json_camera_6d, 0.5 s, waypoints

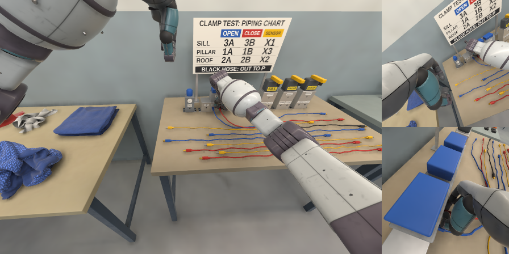R 199 -124 922, -29 56 78, 96 19 22, 0, tips 24 42 134, 27 69 137, 9 56 79. L -58 -196 390, 0 77 64, 7 64 -76, 13, tips 24 -34 133, 26 -81 135, 8 -55 93. Base. Head -4 40. Camera 530, 0 -77 -64
{"right": {"position": [0.199, -0.124, 0.922], "rotation": [0.025, -0.810, 0.586, 0.958, 0.187, 0.218], "gripper": 0.000, "thumb": [0.024, 0.042, 0.134], "index": [0.027, 0.069, 0.137], "middle": [0.009, 0.056, 0.079]}, "left": {"position": [-0.058, -0.196, 0.390], "rotation": [0.998, -0.045, 0.054, 0.070, 0.641, -0.764], "gripper": 0.013, "thumb": [0.024, -0.034, 0.133], "index": [0.026, -0.081, 0.135], "middle": [0.008, -0.055, 0.093]}, "base": [0.000, 0.000, 0.000], "head": [-0.070, 0.699]}

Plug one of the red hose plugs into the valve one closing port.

{"right": {"position": [0.199, -0.128, 0.926], "rotation": [0.026, -0.812, 0.583, 0.958, 0.187, 0.218], "gripper": 0.000, "thumb": [0.028, 0.062, 0.124], "index": [0.031, 0.049, 0.123], "middle": [0.009, 0.056, 0.078]}, "left": {"position": [-0.058, -0.197, 0.391], "rotation": [0.998, -0.045, 0.054, 0.070, 0.641, -0.764], "gripper": 0.013, "thumb": [0.024, -0.034, 0.134], "index": [0.026, -0.081, 0.135], "middle": [0.008, -0.055, 0.093]}, "base": [0.000, 0.000, 0.000], "head": [-0.071, 0.699]}
